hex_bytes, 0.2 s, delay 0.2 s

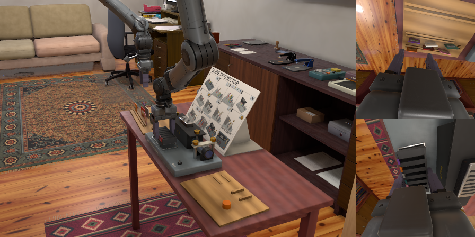R -52 639 1354, 1 100 0, 92 -1 39, 58. L -168 547 1760, 0 100 0, 29 0 -96, 59. Base. Camera 718, 0 39 92, 100 -1 0

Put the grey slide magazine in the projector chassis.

7F58038497717CE80270B8008008008008008005ED800800800
